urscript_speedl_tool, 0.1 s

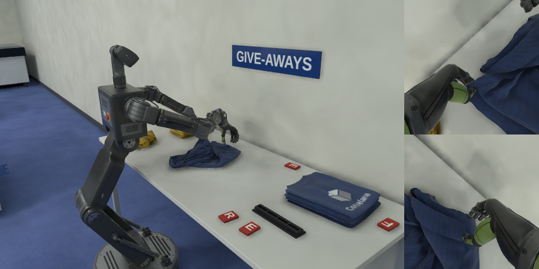R 138 743 1927, -3 100 -1, 77 3 63, 50, tips 15 14 124, 21 80 125, 4 79 126, -13 80 122, -28 82 109. L -20 786 2096, -3 100 -3, -85 -4 -52, 0, tips 16 -47 121, 21 -58 126, 5 -55 124, -12 -50 122, -28 -53 110. Base. Camera 828, -1 34 94, 100 3 0

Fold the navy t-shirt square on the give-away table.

speedl(in_tool([0.000, 0.005, 0.086, 0.00, 0.00, 0.00]), a=5) # right
rq_move(123) # right
set_thumb([0.000, 0.000, 0.000]) # right
set_index([0.000, 0.000, 0.000]) # right
set_middle([0.000, 0.000, 0.000]) # right
set_ring([0.000, 0.000, 0.000]) # right
set_little([0.000, 0.000, 0.000]) # right
speedl(in_tool([0.000, 0.003, -0.002, 0.00, 0.00, 0.00]), a=5) # left
rq_move(255) # left
set_thumb([0.000, 0.000, 0.000]) # left
set_index([0.000, 0.000, 0.000]) # left
set_middle([0.000, 0.000, 0.000]) # left
set_ring([0.000, 0.000, 0.000]) # left
set_little([0.000, 0.000, 0.000]) # left
set_base([0.000, 0.000, 0.00])
